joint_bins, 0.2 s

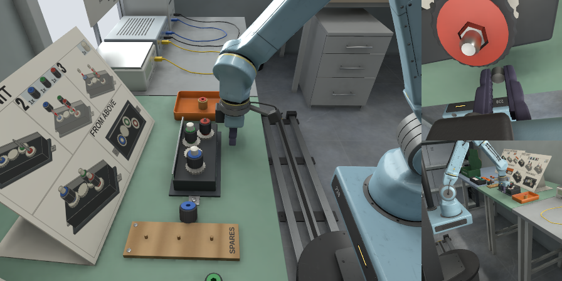R joints 9 22 -2 121 -9 43 -24, 469 -77 34, 1 1 -100, 0 -100 -1, 15. Torso joints 385. Camera 499 474 491, 3 -77 -64, -100 -3 -1

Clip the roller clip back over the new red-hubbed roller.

127 120 128 115 120 153 122 0 128
